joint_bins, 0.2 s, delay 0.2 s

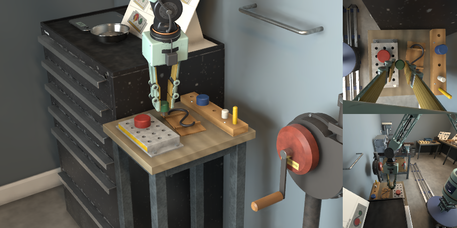R joints 5 43 105 20 32 -102, 808 -3 75, 4 18 -98, 99 -16 1, 33. Torso joints 143. Camera -7 -1423 858, 45 77 -45, 85 -52 -3

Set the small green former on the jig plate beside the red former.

132 128 136 133 121 119 33 128
